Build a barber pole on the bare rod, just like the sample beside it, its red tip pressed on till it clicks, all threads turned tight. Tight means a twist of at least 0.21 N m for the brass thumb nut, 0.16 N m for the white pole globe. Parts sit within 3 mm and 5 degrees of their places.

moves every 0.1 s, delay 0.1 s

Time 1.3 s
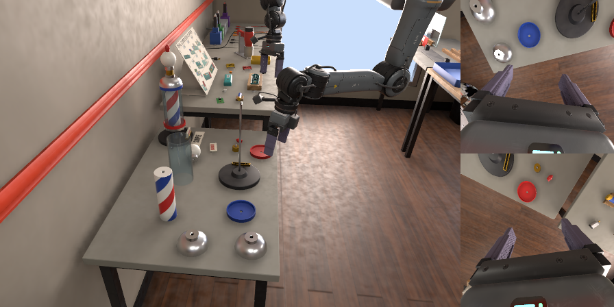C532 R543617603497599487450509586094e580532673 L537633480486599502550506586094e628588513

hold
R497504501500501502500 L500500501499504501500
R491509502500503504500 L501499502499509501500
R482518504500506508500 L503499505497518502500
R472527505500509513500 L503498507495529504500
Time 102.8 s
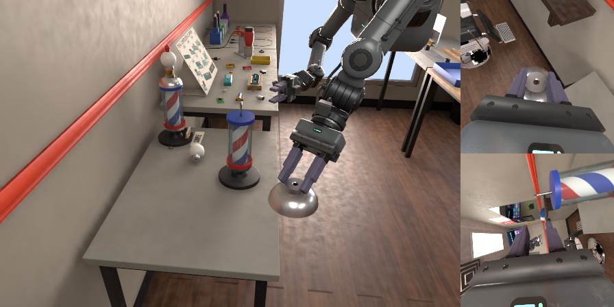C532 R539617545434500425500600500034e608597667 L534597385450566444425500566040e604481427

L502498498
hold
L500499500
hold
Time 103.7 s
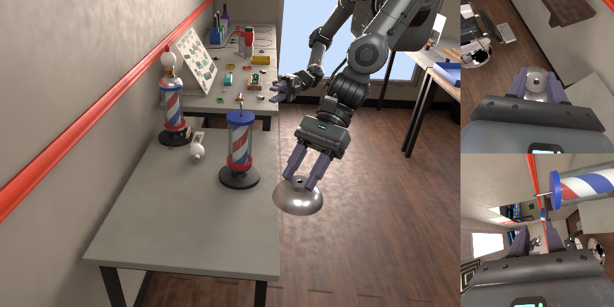C532 R539617547434500425500600500034e607597669 L535596387450566443425500566040e604480430

B508474500
B509467500
B511461501
B513456501
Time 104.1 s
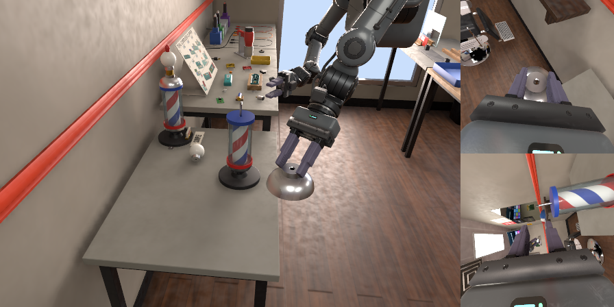C532 R537617562434500425500600500034e605597683 L532596401450566443425500566040e601480444

B514451500
B516446500
B517442500
B518439501
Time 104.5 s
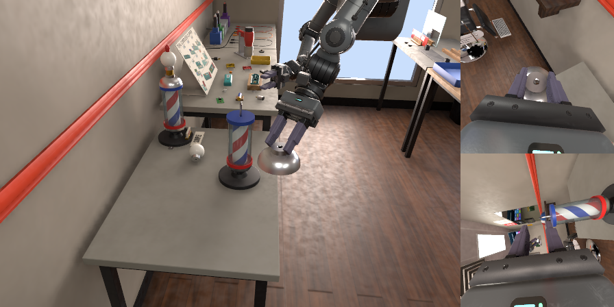C532 R532617586434500425500600500034e600597708 L528596425450566443425500566040e597480468

B518436501
B519434501
B519433500
B519433500
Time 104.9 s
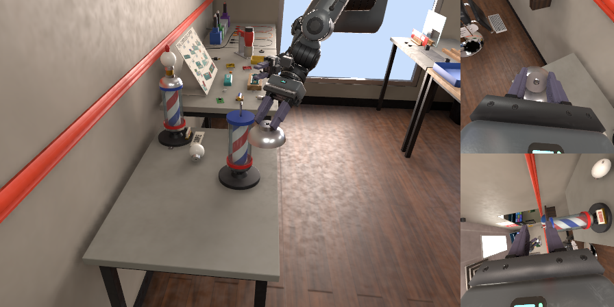C532 R526617616434500425500600500034e594597738 L522596455451566443425500566040e591480498

B519434500
B519435501
B519437501
B518439500
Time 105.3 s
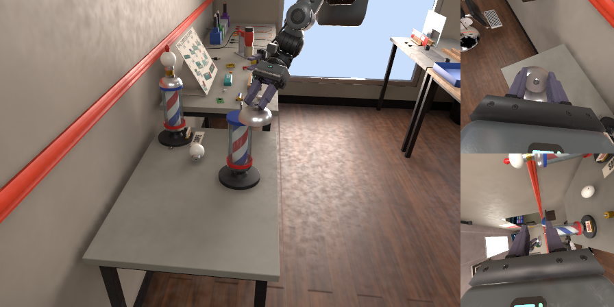C532 R520617646434500425500600500034e588597767 L517596485451566443425500566040e586480528

B516443500
B515447501
B514452501
B512457500
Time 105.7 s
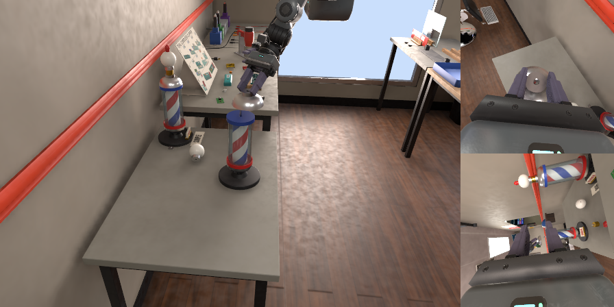C532 R515617670434500425500600500034e583597792 L512596509451566443424500565040e581480552

B511463500
B509469500
B507475500
B505482500
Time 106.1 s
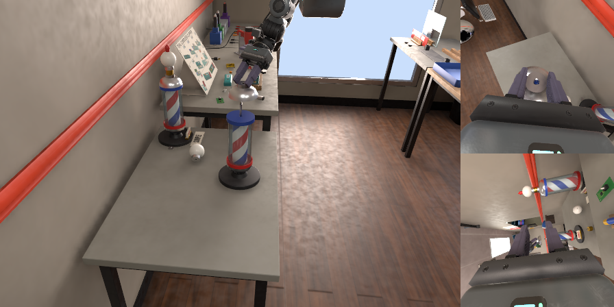C532 R512617685434500425500600500034e580597806 L509596524451566443424500565040e578480567

B503490500
hold
hold
hold
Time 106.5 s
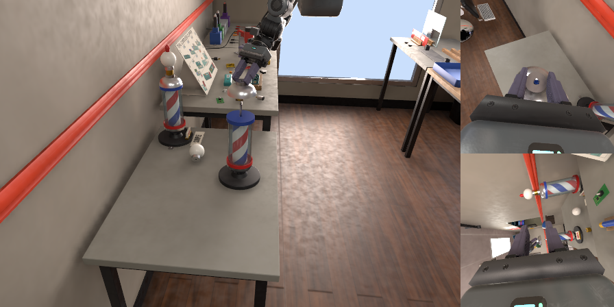C532 R512617687434500424500600500034e579597809 L509596526451566443424500565040e578480569

hold
hold
L500501500
L500503501
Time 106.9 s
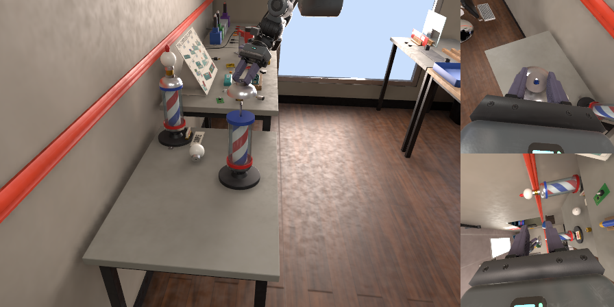C532 R512617687434500425500600500034e579597809 L509596526451566443424500565040e578480569

L499506502
L499507502
L499507502
L499507502500501500500
